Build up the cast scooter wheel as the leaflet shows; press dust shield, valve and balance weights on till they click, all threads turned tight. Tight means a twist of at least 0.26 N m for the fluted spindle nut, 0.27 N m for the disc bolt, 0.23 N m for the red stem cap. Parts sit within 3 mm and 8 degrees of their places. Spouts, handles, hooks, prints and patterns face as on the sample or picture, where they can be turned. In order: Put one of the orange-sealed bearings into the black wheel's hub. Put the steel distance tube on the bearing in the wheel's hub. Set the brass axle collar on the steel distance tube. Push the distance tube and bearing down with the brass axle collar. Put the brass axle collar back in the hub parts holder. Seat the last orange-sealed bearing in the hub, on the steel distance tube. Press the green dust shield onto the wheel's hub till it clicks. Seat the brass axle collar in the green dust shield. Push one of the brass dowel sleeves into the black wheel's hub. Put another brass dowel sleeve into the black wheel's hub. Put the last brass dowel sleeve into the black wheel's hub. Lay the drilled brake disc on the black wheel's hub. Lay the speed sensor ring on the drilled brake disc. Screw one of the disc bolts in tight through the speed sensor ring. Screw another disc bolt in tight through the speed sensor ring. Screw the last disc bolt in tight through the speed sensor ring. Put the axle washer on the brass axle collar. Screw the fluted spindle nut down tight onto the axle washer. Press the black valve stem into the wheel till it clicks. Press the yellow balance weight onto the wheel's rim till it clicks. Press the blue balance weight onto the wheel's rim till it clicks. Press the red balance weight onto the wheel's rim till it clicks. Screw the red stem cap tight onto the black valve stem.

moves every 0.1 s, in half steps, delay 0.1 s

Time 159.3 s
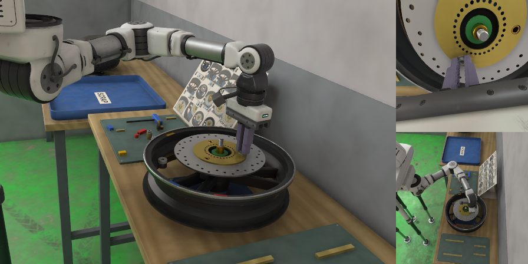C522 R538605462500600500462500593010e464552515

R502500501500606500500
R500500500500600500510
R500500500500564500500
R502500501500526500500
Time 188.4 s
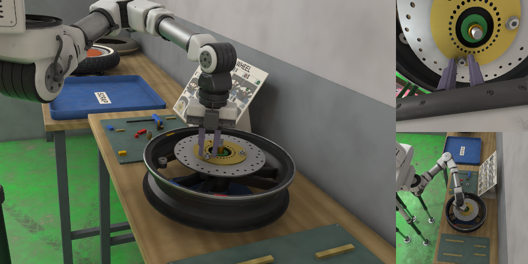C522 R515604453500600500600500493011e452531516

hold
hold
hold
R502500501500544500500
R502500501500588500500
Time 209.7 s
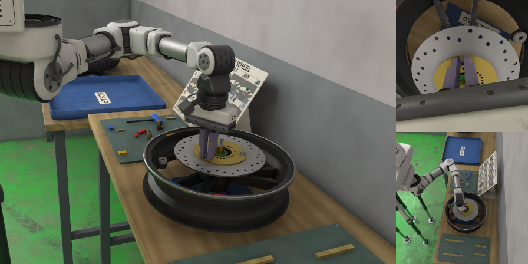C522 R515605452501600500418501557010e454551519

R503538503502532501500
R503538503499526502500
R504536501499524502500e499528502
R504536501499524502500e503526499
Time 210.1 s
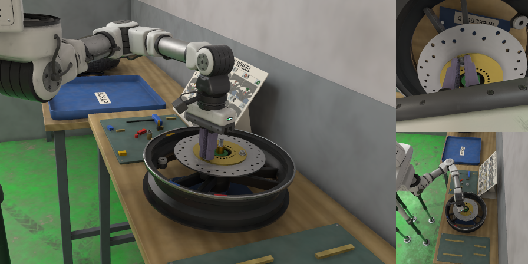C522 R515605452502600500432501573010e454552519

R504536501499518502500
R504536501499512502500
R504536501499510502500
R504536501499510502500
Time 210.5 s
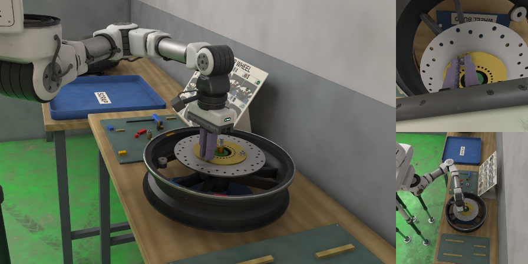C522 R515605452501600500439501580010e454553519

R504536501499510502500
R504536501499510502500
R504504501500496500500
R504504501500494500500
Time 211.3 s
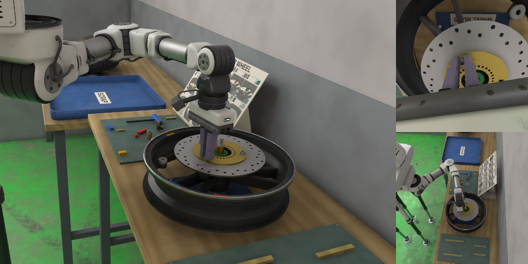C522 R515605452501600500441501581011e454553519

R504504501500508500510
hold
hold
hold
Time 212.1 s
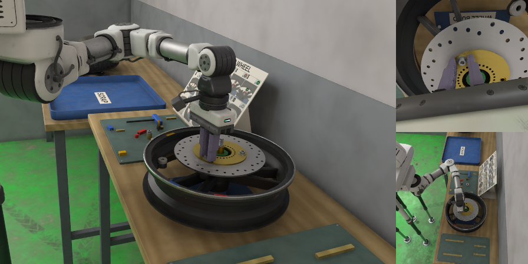C522 R515606452501600500444501583021e454553519

hold
R500488500
R500470500
R498444506500496500500
R492430516500490500503
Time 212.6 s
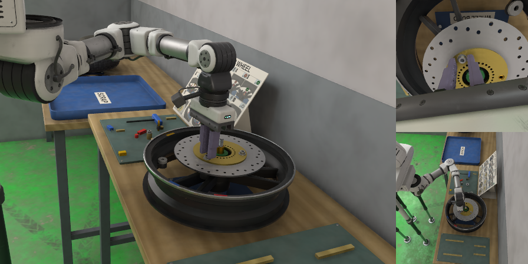C522 R515601452501600500444501583021e454549519

R476452546500470500500
R461486579500452500500
R454510594500442500500
R453518596500440500500
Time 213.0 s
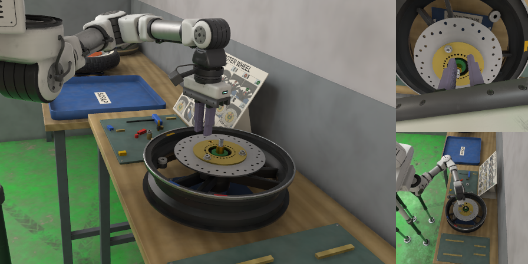C522 R509593465501600500424501565024e437547524

R453520596500440500500
R453522596499440502500e399516507
R455522596499440502500e406516501
R455520596502440501500e410514496
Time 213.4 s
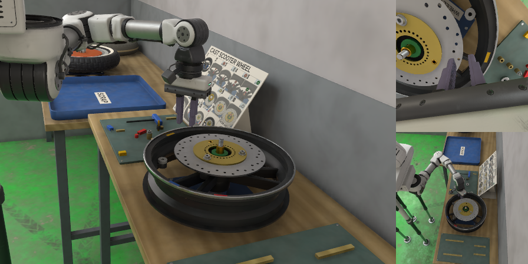C522 R498598486501600500403501524024e414550525

R453520596502442501500
R454520594500442500500
R455520596500440500500
R455520596500440500500
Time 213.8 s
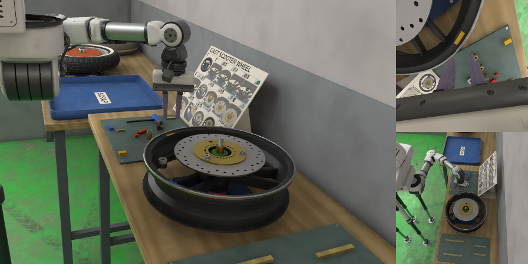C522 R488602507501600500402501479024e397552522

R455520596500440500500
R455522596502442501500
R456532593502444501500
R460544583500448500500
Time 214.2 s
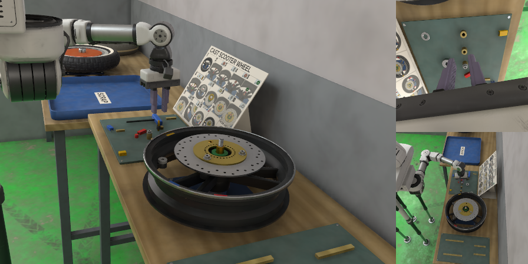C522 R478607528501600500421501439024e386554519

R472560562500462500500
R483570539502476501500e493544495
R494560517502488501500e499540497
R499540504e496518499
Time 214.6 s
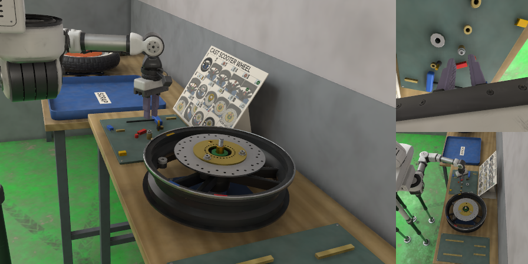C522 R472620540500600500440500420024e384562518

R500520500
hold
hold
hold
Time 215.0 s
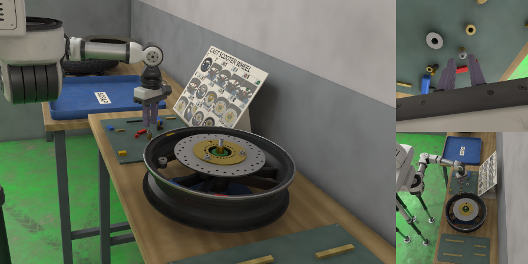C522 R472624540500600501440501420024e384563518

R500508500
R500516500
R500522500498502499500
R498526499
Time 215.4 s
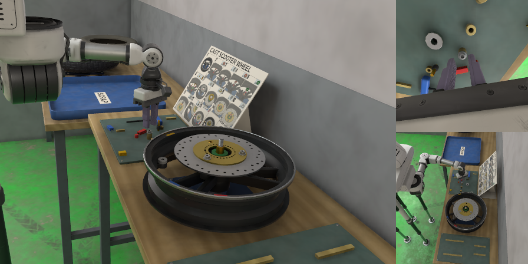C522 R472626540500600501440501420024e384564518

R498522499
R500514500
hold
hold
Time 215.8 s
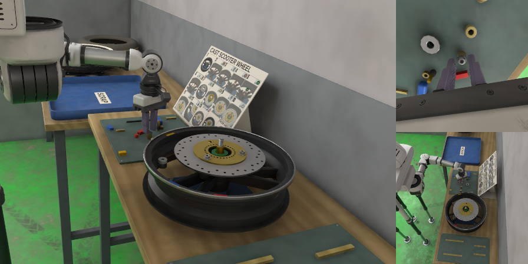C522 R472630540500600500439500421024e384566517

R500500500500500500476
hold
hold
hold
hold
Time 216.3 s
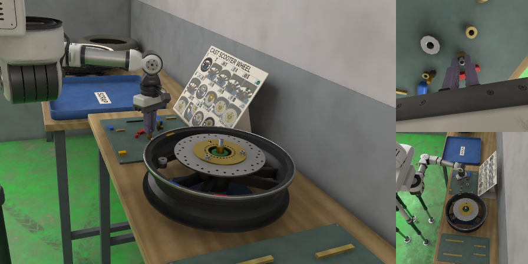C522 R472630540500600500439500421011e384566517

hold
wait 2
R500486500
R500470500
R500452500
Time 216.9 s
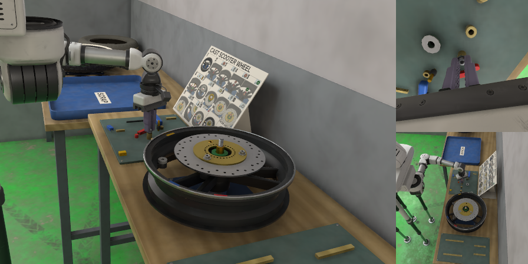C522 R472627540500600500439500421010e384564517

R500436500
R500416500
R502406494500496500500
R514410480500476500500e511460504
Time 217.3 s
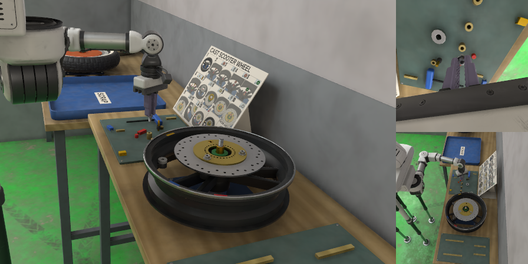C522 R472610540501600500440501420010e383555518

R528422461499452502500
R540452445499434502500
R546480436500424500500
R547492432500420500500
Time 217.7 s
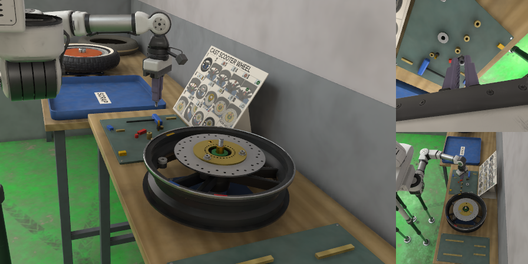C522 R480598529500600500482500402010e390548520

R547494432500420500500
R549494433500418500500
R549492433500418500500
R548492435498418499500
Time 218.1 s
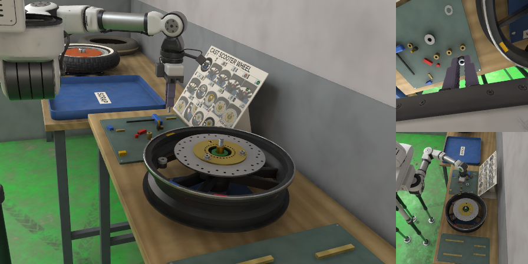C522 R491597514500600501541501409010e401542522

R546492434499418497500
R547494432500418500500e561478504
R547492432500418500500
R549492433500418500500
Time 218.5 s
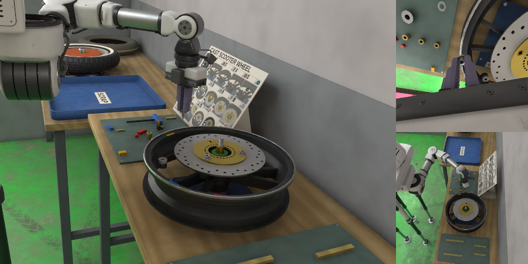C522 R501595499500600500586500450010e414537523

R549492433500420500500
R548492435500420500500
R546494434498418499500
R544496440500424500500
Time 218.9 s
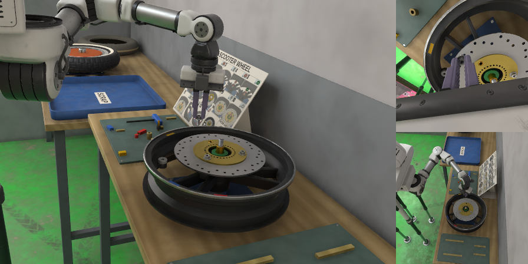C522 R512594485500600500600500508010e429529521

R540498447501434498500e558480483
R524510464501456498500
R511520483498480499500
R504516495498494499500
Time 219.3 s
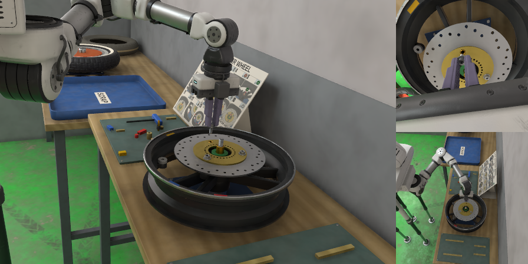C522 R518596476500600500591500541010e438526519

R500506500500498500500
hold
hold
R502510501
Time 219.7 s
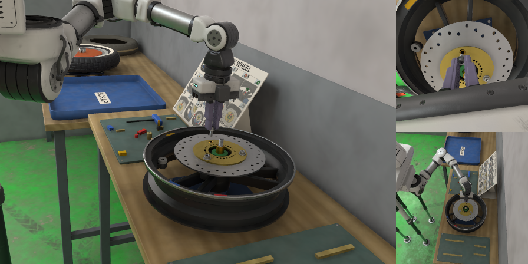C522 R518596476500600500591500542010e438527519

R502518501
R502520501
R500518500
R500518500
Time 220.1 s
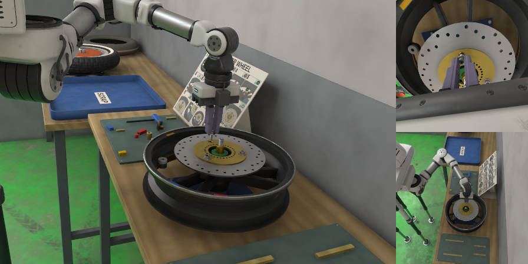C522 R518600477500600500591500542010e439528519

R500518500
R500516500
R500514500
hold
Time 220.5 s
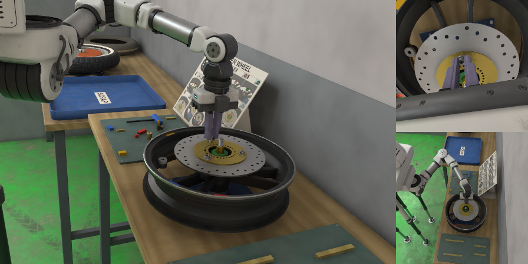C522 R518604476500600500591500542010e440530520

hold
R500502500500546500500
R500502500500592500500
R500502500500610500500
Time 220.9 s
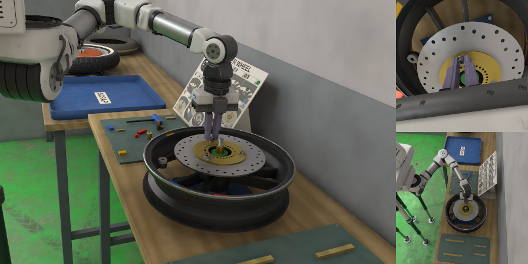C522 R518604476500600500600500509010e440532520

R500502500500612500500
R502502501500612500500
R502502501500612500500
R502502501500612500500
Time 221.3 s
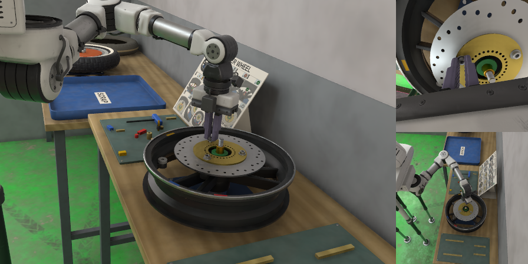C522 R518604476500600501574500432010e440537521

R502502501500612500500
R502502501500612500500
R502502501500612500500
R502502501500612500500
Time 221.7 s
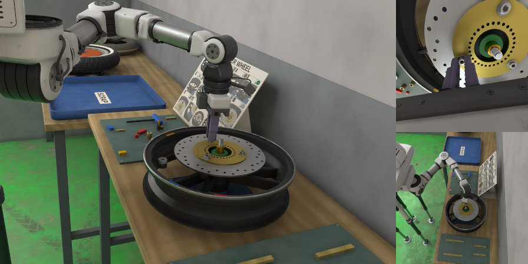C522 R518604476500600501499501400010e440541522

R502502501500612500500e500524504
R502502501500612500500
R502502501500612500500
R502502501500612500500
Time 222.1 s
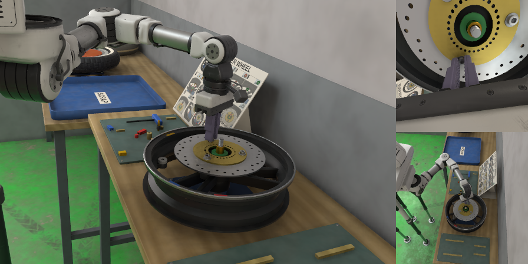C522 R518604477500600500425501433010e440545523

R502502501500612500500
R502502501500612500500
R502502501500612500500
R502502501500612500500
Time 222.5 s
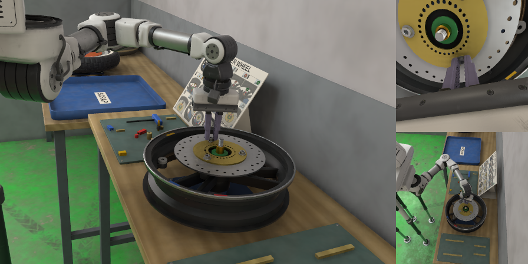C522 R518604477500600500400500500010e440547523

R502502501500612500500
R502502501500612500500
R502502501500612500500
R502502501500612500500
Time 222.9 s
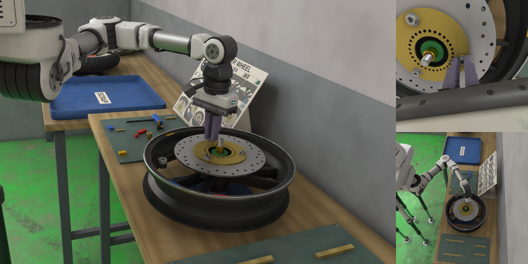C522 R518604477500600500441500581010e441550523

R502502501501612498500
R502502501501610498500
R502502501500604500510
R502502501500568500500
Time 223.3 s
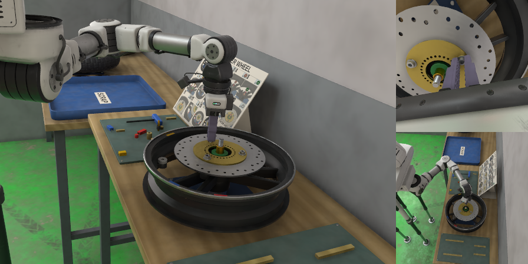C522 R518604476500600500509500600010e441552523

R502502501501528498500
R502502501501504498500
R502502501500488500500e503504499
R500500500500452500500
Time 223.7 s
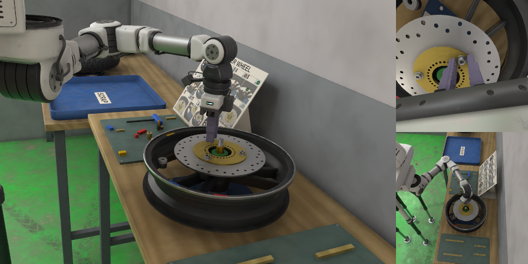C522 R519605476501600500527500596020e441553523

R500498500500414500500
R499498502500398500500e500496500
R500500500500394500500
R500502500500394500500
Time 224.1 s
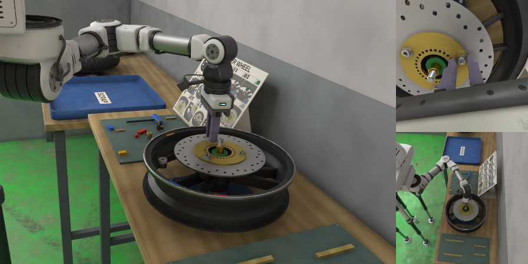C522 R519604477501600500457500590020e441552523

R500500500500394500500
R500500500500394500500
R500500500498394499500
R500500500498394499500
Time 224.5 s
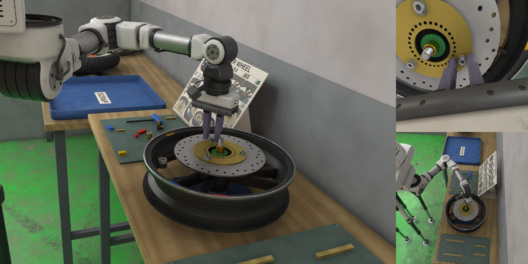C522 R519605476501600500405500532020e441549523

R500500500500394500500
R500500500500394500500
R500500500500396500500e498492499
R498500499500396500500
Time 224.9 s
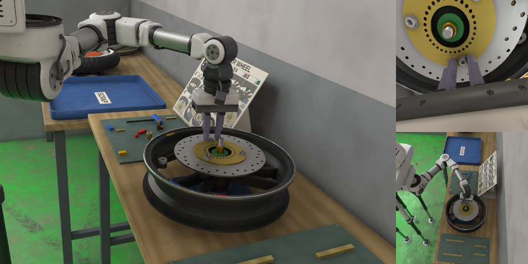C522 R519605477500600500411501455020e440546523

R500500500500394500500
R500500500500394500500
R500500500498394499500
R500500500500394500500e498488499
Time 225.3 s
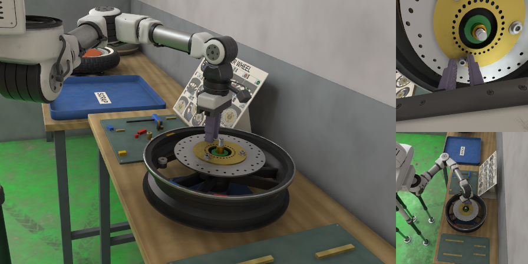C522 R519605476500600500470500405020e440543523

R500500500500394500500
R500500500500394500500
R500500500500394500500
R500500500500396500500e499484497
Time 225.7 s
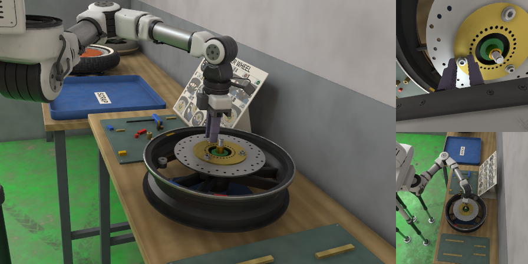C522 R518605477500600500548500412020e440539522

R500500500500396500500
R500500500500394500500
R500500500500394500500e499486497
R500500500500394500500
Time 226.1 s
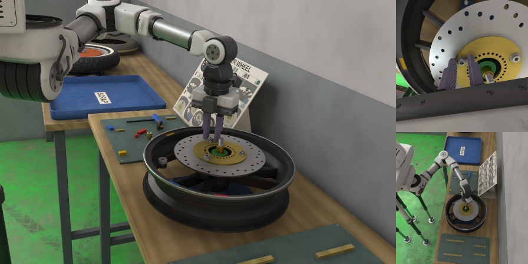C522 R519605477501600500596500472020e440536521

R500500500500402500479
R500500500500436500500
R500500500500474500500
R500500500
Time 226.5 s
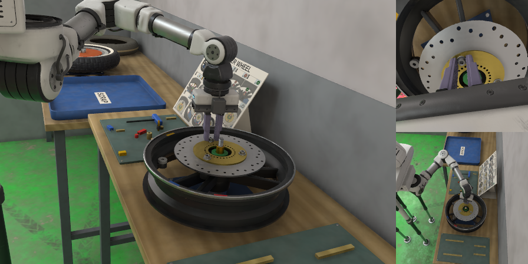C522 R518605477500600500598500521011e440533520

hold
hold
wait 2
R500500500500544500500
R500500500500588500500
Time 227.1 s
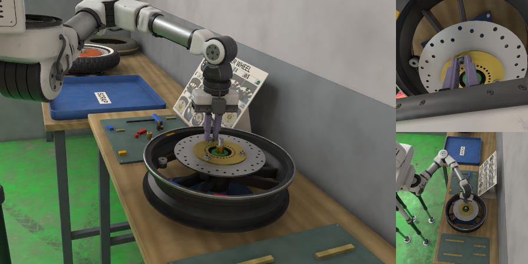C522 R518605477500600500600500508011e440533521

R500500500500606500500
R502500501500606500500
R502500501500606500500
R500500500500606500500
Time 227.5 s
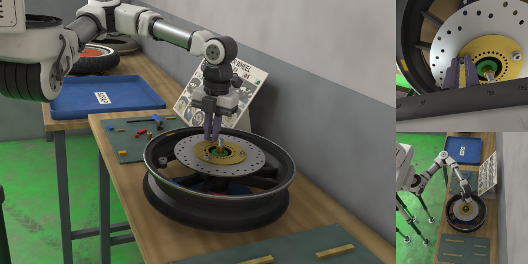C522 R518605477500600500576500434011e440538522

R500500500500606500500
R500500500500606500500
R500500500500608500500
R502500501500608500500e500524504
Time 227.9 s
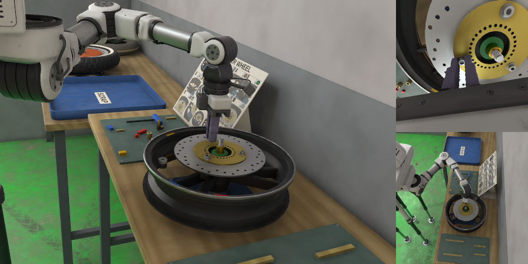C522 R518605477500600500505500400011e440541522

R502500501500606500500
R500500500500606500500
R500500500500606500500
R500500500500606500500
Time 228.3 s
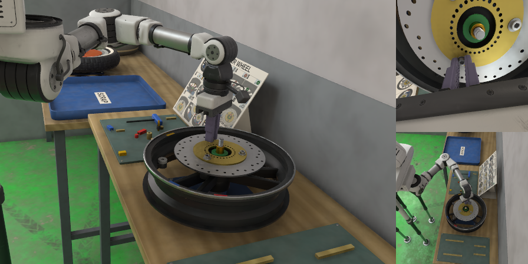C522 R518605476500600500432500427011e440545523

R502500501500606500500
R502500501500606500500
R502500501500606500500
R502500501500608500500
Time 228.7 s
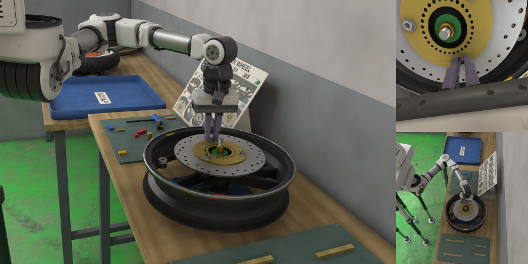C522 R518605476500600500400500498011e441548523

R502500501500608500500
R502500501500606500500
R502500501500606500500
R502500501500606500500
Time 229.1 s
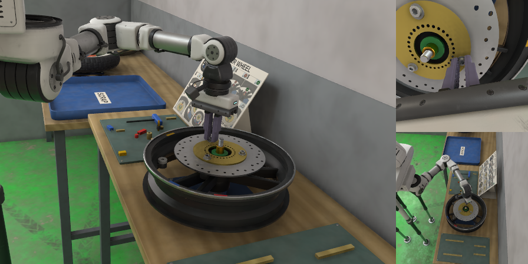C522 R518605476500600500430500571011e441550523

R502500501500606500500
R502500501501606498500
R502500501501606498500
R502500501500600500510e499514502
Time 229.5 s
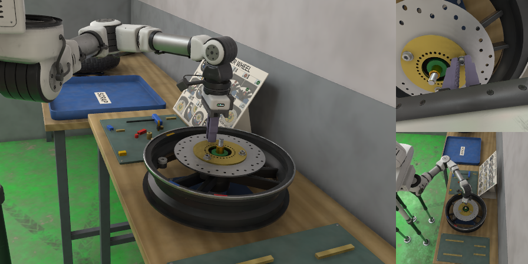C522 R518605477501600500502500600011e441552523

R502500501500564500500
R502500501500526500500
R502500501500504500500
R502500501501486498500
